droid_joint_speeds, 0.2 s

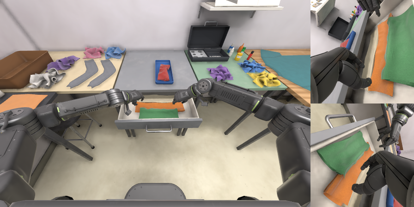R joints 72 46 -85 88 100 -47 -71, 571 -141 768, 38 0 -93, -11 99 -4, 26, tips 12 13 104, 13 66 105, 5 37 62, -9 34 55, -18 33 50. L joints 69 45 -89 102 40 -35 23, 579 99 767, 34 0 -94, -62 75 -22, 17, tips 13 -19 104, 13 -60 105, 5 -36 62, -8 -34 55, -18 -33 50. Torso joints 599. Base. Head 0 49. Camera 132 0 1266, 66 0 -75, 0 -100 0

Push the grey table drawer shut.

[0.13, 0.12, -0.03, 0.11, 0.09, -0.07, 0.01, 0.68, 0.000, 0.000, 0.000, 0.000, 0.000, 0.000, 0.000, 0.000, 0.000, 0.000, 0.000, 0.000, 0.000, 0.000, 0.000, 0.02, 0.17, 0.07, 0.27, -0.07, -0.11, 0.08, 0.78, -0.003, 0.026, 0.003, -0.003, -0.026, 0.003, 0.000, 0.000, 0.000, 0.000, 0.000, 0.000, 0.000, 0.000, 0.000, 0.004, 0.000, 0.000, 0.00, 0.00, 0.00]
